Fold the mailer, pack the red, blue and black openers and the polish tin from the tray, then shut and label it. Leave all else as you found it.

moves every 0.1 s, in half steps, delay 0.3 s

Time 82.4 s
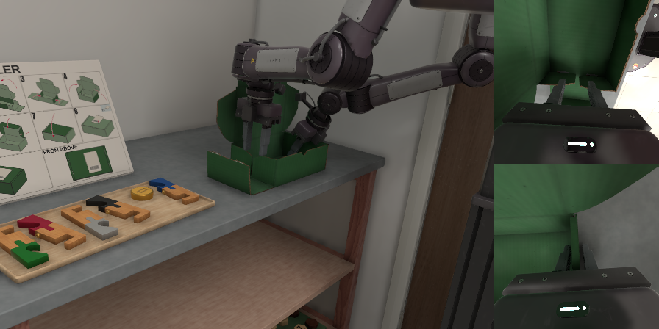C519 R543604580465587535566496575022e644525542 L512590533499600501574502433044e542522458

R499496498
hold
hold
R504508495500502500478 L501498487505496504516
R507514493499504498500 L500478486513492511540
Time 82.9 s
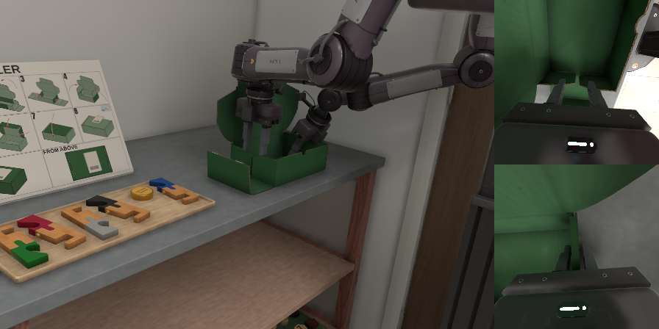C519 R543604579465589530566500575022e645525540 L512590534499600501574501433044e543522458

R507514493499504498500 L494466485518480514540
R507512493 L491466487522468514540
L491480487524456510540
L490490485525448507539
L488496487526446506500
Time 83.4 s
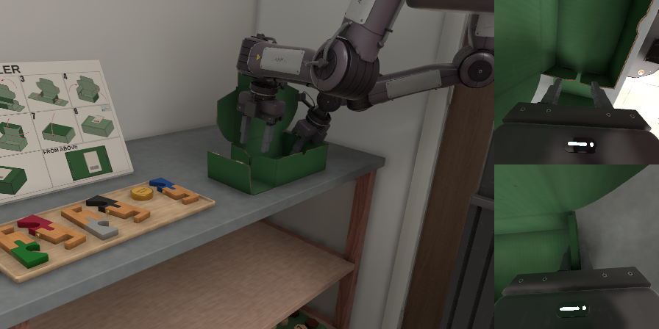C519 R544605579467590530567500574009e644526540 L511585531490599510581514443064e545524450

L488498487525444504500
L490498485520444500500
L489498488515444494500
L490500490512444486500
L491500491509444481500
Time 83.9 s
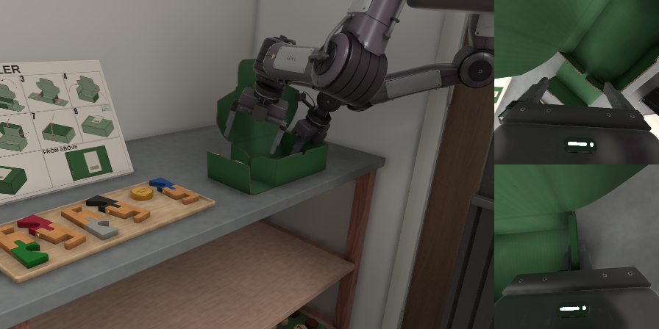C519 R544605579467590530568500574009e644525540 L508582528476594524596526493110e542522430

L493500490508444480500
L492500489508444480500
L492502489508448480500
L491500491507452483500
L495500493505464487500
